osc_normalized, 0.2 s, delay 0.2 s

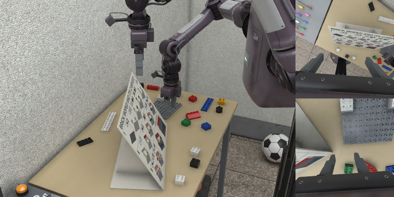R 364 -372 70, 1 0 -100, -50 -87 0, 49. L 483 -11 446, 0 0 -100, 0 -100 0, 110. Base. Camera 442 1041 902, 2 -87 -48, -100 -1 -1

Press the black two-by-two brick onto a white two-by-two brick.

[-0.153, 0.248, 0.013, 0.001, 0.012, 0.026, 0.12, 0.000, 0.000, 0.000, 0.000, 0.000, 0.000, -1.00, 0.000, 0.000, 0.000]
